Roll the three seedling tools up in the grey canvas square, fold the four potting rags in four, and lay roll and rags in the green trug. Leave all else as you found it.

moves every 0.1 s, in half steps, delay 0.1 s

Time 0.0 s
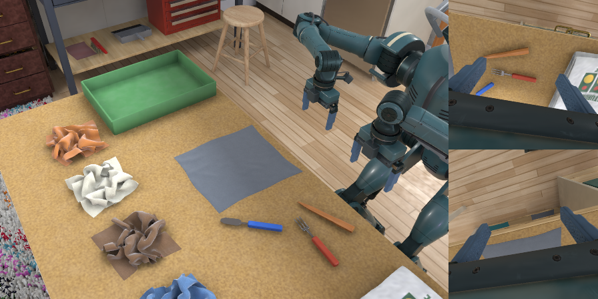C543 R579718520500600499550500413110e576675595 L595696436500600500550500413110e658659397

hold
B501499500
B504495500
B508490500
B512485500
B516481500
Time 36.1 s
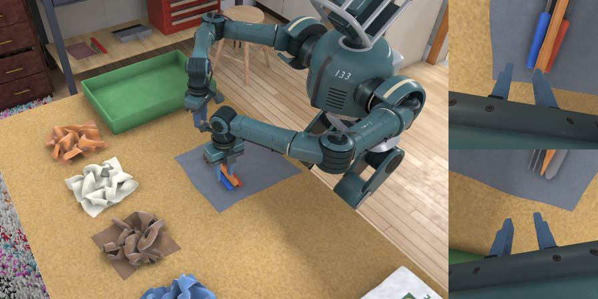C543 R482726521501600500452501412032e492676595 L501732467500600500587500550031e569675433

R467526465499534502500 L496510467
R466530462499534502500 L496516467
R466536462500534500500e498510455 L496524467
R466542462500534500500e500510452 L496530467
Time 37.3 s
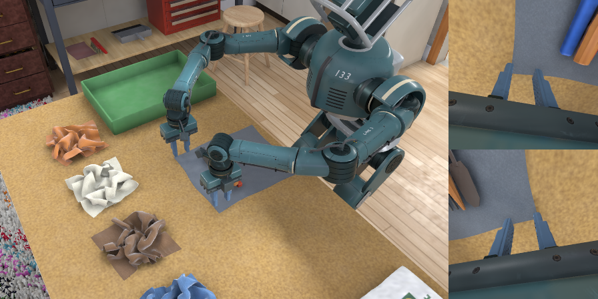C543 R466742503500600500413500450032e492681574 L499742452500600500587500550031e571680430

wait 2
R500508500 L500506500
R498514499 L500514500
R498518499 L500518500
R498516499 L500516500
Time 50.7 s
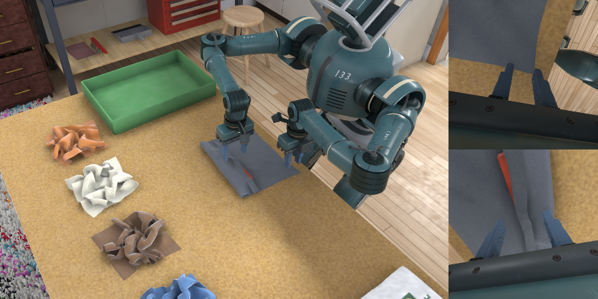C543 R510736494500600500413500450060e493680568 L556739488500600500587500550030e586676419

R502514501
R502528504
R503526506
R506514506
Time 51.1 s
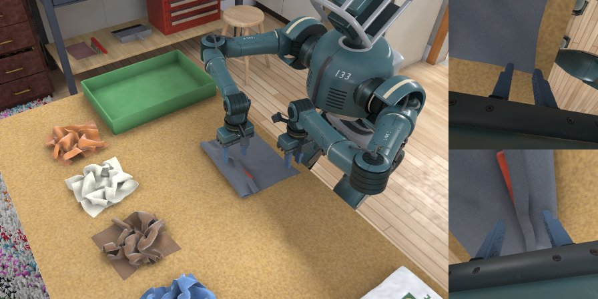C543 R511740495500600500413500450060e493682568 L556739488500600500587500550030e586676419

R510506506
R514502508
R517500510
R519500511
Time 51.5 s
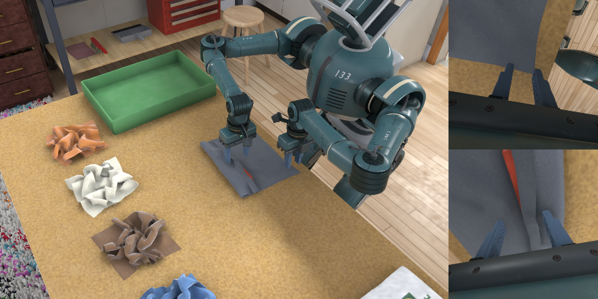C543 R514741497500600500414500450060e493683569 L556739488500600500587500550030e586676419

R517500510e500492504
R517500510
R517502510
R516502509
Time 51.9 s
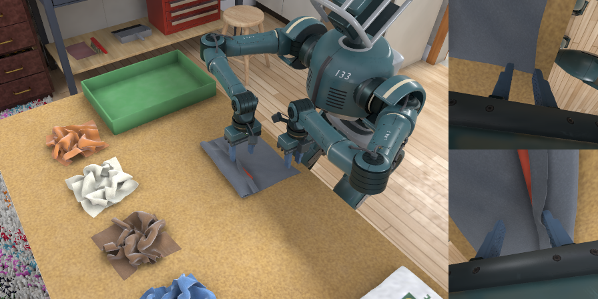C543 R518741499500600500413500450060e492682570 L556739488500600500587500550030e586676419

R516502509
R516502509
R510502506
R503502502
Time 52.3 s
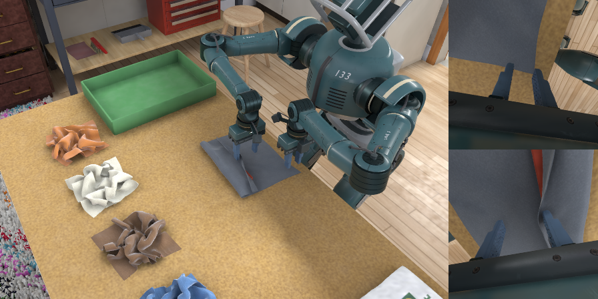C543 R520741501500600500414500450060e492682570 L556739488500600500587500550030e586676419

hold
hold
hold
hold
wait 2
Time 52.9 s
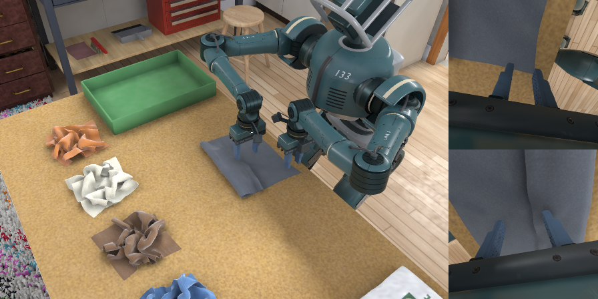C543 R521741501500600500413500450060e492682570 L556739488500600500587500550030e586676419

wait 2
R491496495
R483492490
R483494490
R484500491
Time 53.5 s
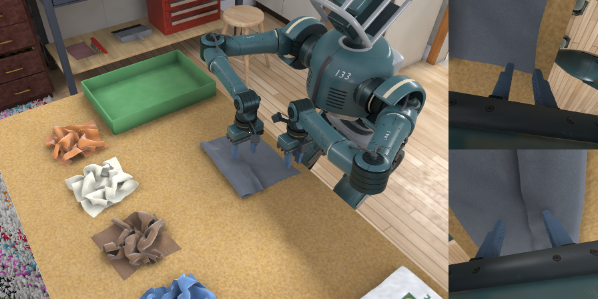C543 R518740499500600500413500450060e492682570 L556739488500600500587500550030e586676419

R486508492
R488516493
R493512496
hold
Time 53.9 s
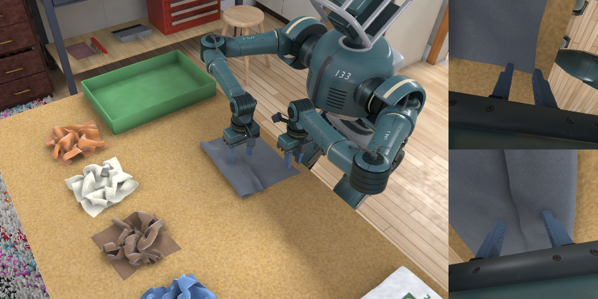C543 R515743498500600500413500450060e493683569 L556739488500600500587500550030e586676419

hold
hold
R498500499
R495502497
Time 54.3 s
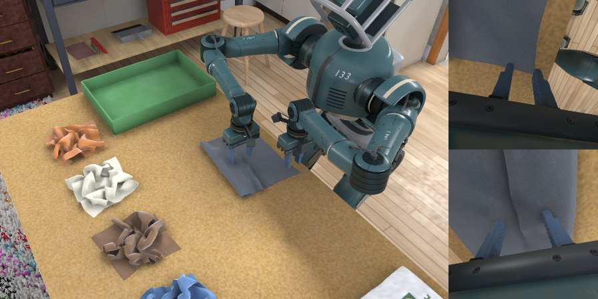C543 R515743498500600500414500450060e493683569 L556739488500600500587500550030e586676419

R490502494
R488502493
R486502492
R486502492
